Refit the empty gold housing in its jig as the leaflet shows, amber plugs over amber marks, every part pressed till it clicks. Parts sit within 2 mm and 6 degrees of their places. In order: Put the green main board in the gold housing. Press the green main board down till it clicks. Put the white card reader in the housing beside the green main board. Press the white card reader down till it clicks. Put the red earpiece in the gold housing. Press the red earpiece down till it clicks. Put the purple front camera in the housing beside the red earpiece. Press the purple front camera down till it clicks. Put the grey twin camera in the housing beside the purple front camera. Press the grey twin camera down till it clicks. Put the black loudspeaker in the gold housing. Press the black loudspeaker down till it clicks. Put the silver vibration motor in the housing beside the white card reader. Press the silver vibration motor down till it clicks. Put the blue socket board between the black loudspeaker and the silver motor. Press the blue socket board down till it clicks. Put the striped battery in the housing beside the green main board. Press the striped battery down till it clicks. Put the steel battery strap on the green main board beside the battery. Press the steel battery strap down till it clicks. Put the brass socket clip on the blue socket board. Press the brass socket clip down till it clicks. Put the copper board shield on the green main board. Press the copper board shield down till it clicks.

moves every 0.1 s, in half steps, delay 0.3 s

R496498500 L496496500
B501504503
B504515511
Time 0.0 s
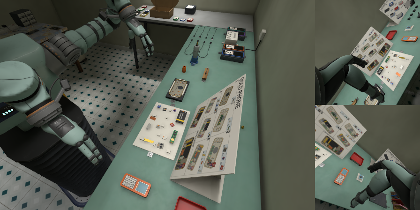C547 R447588294500600500580500439080t513490603i518589604m503590605e374512267 L478571390500600500420500560081t513510603i518411604m503411605e436566463

B507529522
R509498509 B510541532
B511550539
B512556543
B513557543
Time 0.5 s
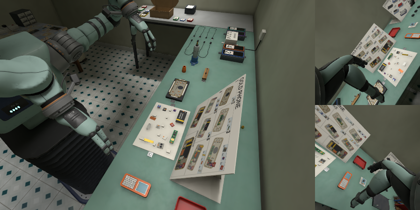C547 R459588307500600501583500445080t513490603i518589604m503590605e389512276 L484571404500600501417500555081t513510603i518411604m503411605e439566475

B512554541
B510546535
B508535527
B506522518
hold
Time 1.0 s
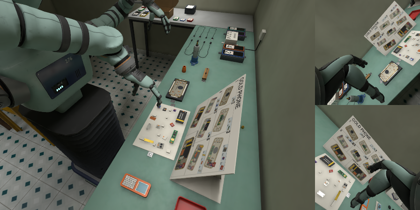C547 R489589347500600500591500458080t513490603i518589604m503590605e423512303 L499572447499600499409500542081t513510603i518411604m503411605e441566508

hold
hold
hold
hold
hold
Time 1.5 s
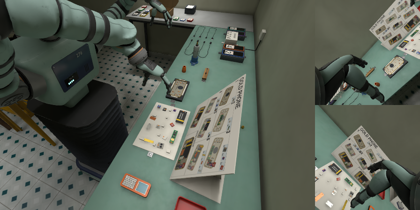C547 R493588352500600501592500461080t513490603i518589604m503590605e429512308 L499571453500600500408500539081t513510603i518411604m503411605e441565514

hold
hold
hold
hold
R489498485 L498502493
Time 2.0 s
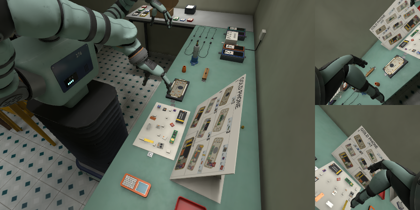C547 R494588354500600500592500461080t513490603i518589604m503590605e429512309 L500572454500600500408500539081t513510603i518411604m503411605e441566514

R481498465 L499510485
R468496434 L499524459
R454496407 L498538433
R448498396 L499546418
R447498394 L500552412
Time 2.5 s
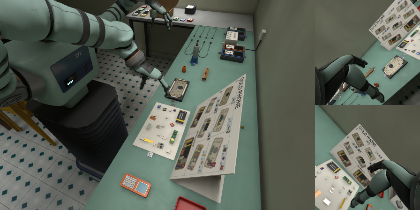C547 R490588346500600500592500461080t513490603i518589604m503590605e425512302 L500575450500600500408500539081t513510603i518411604m503411605e443565513

R448498396 L501556415
R447496398 L501556415
R447496398 L501554415
R448498396e405550429 L501554415
R449498394e402566432 L500556416
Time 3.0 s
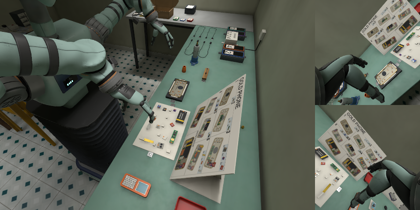C547 R476588317501600501592500461080t513490603i518589604m503590605e403515279 L501590426499600501408499539081t513510603i518411604m503410605e454551505

R447498394e401570446 L501556421
R450498397e402570460 L501554432
R453498405e412570472 L502554445
R458496419 L503552460
R466496438 L500544472
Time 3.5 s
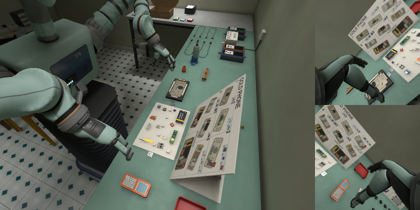C547 R463589289500600501592500461080t513490603i518589604m503590605e375532263 L502606405499600501408499539081t513510603i518411604m503410605e470535483

R478496462 L499530487
R489496483 L500516496
R495496496
hold
R499496502
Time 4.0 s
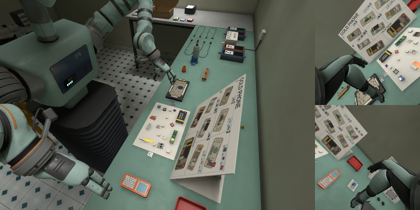C547 R455589273500600501592500461080t513490603i518589604m503590605e362543261 L502617397500600500408500539081t513510603i518411604m503410605e477534471

L497498501
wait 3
R497494503 L499496504
L499494504
R499494504
R499496504
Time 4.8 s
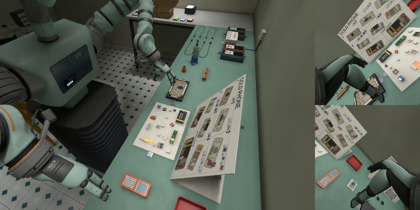C547 R455588273500600500592500461080t513490603i518589604m503590605e362543261 L502617398500600500408500539081t513510603i518411604m503410605e477534471

hold
hold
L499496504
L506490513501496496500
L522480532503490493500
L538470558503484486500
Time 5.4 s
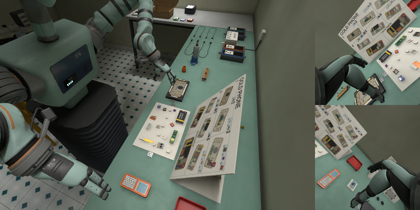C547 R455588274500600500592500461080t513490603i518589604m503590605e362543261 L502617398500600500408500539081t513510603i518411604m503410605e477534471

L547460578505476482500e467502558
L550452599505470482500e456506564
L545452612505466482500e450518575
L534462616501462486500e451540577
L521478611499464491500
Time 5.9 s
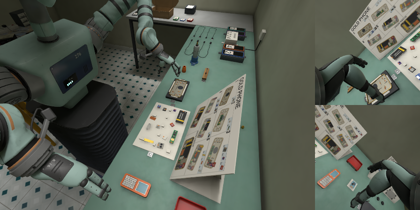C547 R455588274500600500592500461080t513490603i518589604m503590605e362543261 L512609412510599503403509525081t513510603i518411604m503410605e469535485

L507500593496468499500e465586568
L496520565493476506500e480606550
L489538524491486512500e502622533
Re502496501 L483548483490498515500e524628505
L476548446492512516500e543628478
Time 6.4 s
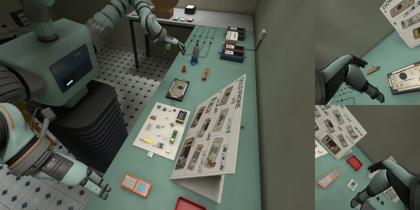C547 R455588274500600500592500461080t513490603i518589604m503590605e362543261 L518605440515599505401515493081t513510603i518411604m503410605e458557505

L473540414494524515500e555622457
L470528394495532513500e566602435
L467514386499538508500e568582423
L465504390501540503500e562568417
L465494403501538498500e553548420
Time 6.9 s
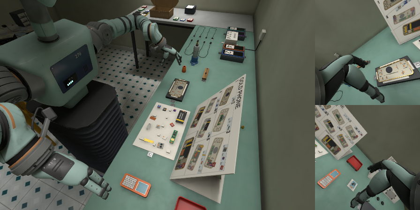C547 R455588274500600500592500461080t513490603i518589604m503590605e362543261 L513617427501600497400501502081t513510603i518411604m503410605e470589498

L466490421501532498500e542532430
L473490442501524498500e532520446
R497496501 L483490466501516498500e517512466
L492494486
hold
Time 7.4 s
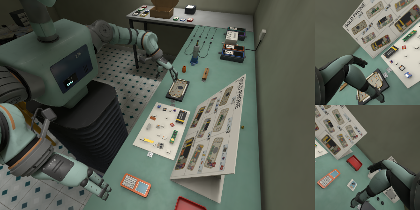C547 R455588274500600500592500461080t513490603i518589604m503590605e362543261 L504618401499600500406499535081t513510603i518411604m503410605e484601478

hold
hold
Lm500502500
Li498500500m500517498
Li496500500m500540486
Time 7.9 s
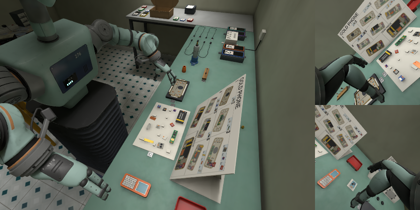C547 R455588274500600500592500461080t513490603i518589604m503590605e362543261 L503617398500600500408500539081t513510603i518411604m503410605e485601476

Li496500500m501548466
Li497500500m502535461
Lm502515471
Lm501503487
hold
